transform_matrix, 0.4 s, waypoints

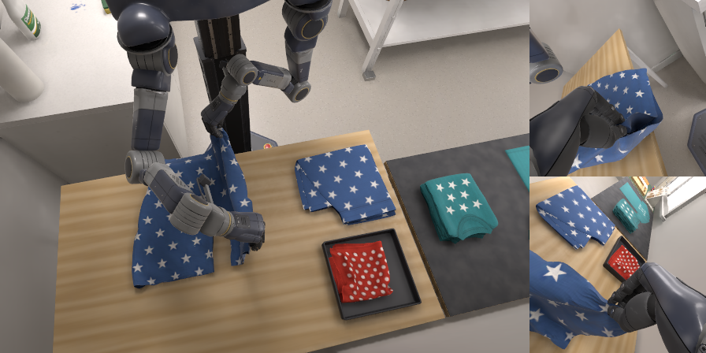R 557 -118 1024, 16 -2 -99, 16 99 1, 0, tips 16 36 123, 21 48 125, 3 46 125, -12 47 121, -28 49 109. L 163 -102 953, 17 2 -98, -9 100 0, 0, tips 16 -43 124, 22 -52 126, 4 -48 126, -13 -47 122, -28 -49 110. Base. Camera 746 -157 1852, -37 15 -92, 34 94 1
right matrix: -0.974 0.158 0.160 0.557 0.157 0.987 -0.017 -0.118 -0.160 0.009 -0.987 1.024; gripper: 0.000; thumb: 0.016 0.036 0.123; index: 0.021 0.048 0.125; middle: 0.003 0.046 0.125; ring: -0.012 0.047 0.121; little: -0.028 0.049 0.109
left matrix: -0.981 -0.094 0.172 0.163 -0.092 0.996 0.018 -0.102 -0.173 0.002 -0.985 0.953; gripper: 0.000; thumb: 0.016 -0.043 0.124; index: 0.022 -0.052 0.126; middle: 0.004 -0.048 0.126; ring: -0.013 -0.047 0.122; little: -0.028 -0.049 0.110
base: 0.000 0.000 0.000

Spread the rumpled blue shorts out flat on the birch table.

right matrix: -0.965 0.165 0.205 0.549 0.168 0.986 -0.001 -0.178 -0.202 0.034 -0.979 1.048; thumb: 0.021 0.074 0.103; index: 0.018 0.025 0.113; middle: 0.005 0.036 0.119; little: -0.028 0.050 0.109
left matrix: -0.959 0.020 0.284 0.156 0.020 1.000 0.000 -0.143 -0.284 0.005 -0.959 0.968; gripper: 0.001; thumb: 0.021 -0.081 0.100; index: 0.018 -0.026 0.113; middle: 0.005 -0.035 0.118; ring: -0.013 -0.048 0.121; little: -0.027 -0.050 0.110
